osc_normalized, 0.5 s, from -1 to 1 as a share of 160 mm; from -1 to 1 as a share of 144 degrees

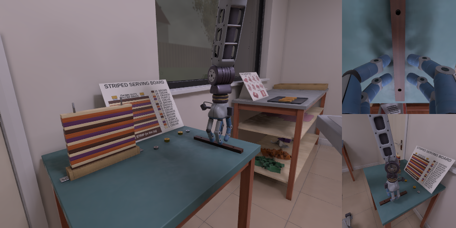R 535 -319 873, 0 0 -100, -29 -96 0, 26, tips 19 -21 146, 18 21 147, -18 21 147, -18 -20 146. Base. Camera 385 331 1132, 48 -85 -23, -87 -49 -4

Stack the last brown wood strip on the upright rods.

[-0.025, 0.006, -0.096, 0.000, 0.000, 0.000, 0.59, 0.000, 0.000, 0.000, 0.000, 0.000, 0.000, 0.000, 0.000, 0.000, 0.000, 0.000, 0.000, 0.000, 0.000, 0.000]
